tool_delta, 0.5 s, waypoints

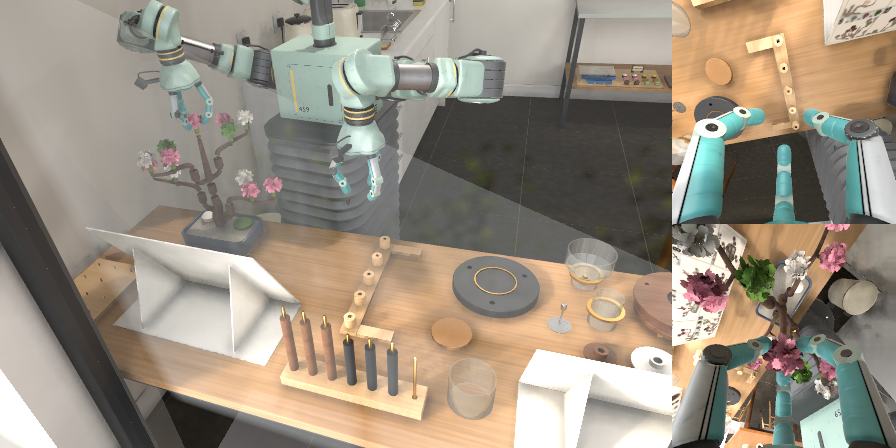R -397 456 1157, 5 100 3, 34 -5 94, 34, tips 0 -25 146, 21 12 146, -23 13 146. L 15 526 890, 0 100 0, -100 0 4, 51, tips 0 33 146, 29 -16 146, -29 -17 147. Base. Camera 1577, -5 57 82, 100 8 0

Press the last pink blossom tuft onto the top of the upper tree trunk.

R500500513500500500485t500517493i479488489m521485488 L500500500500500500501t500499500i500500500m501500500 B500500500
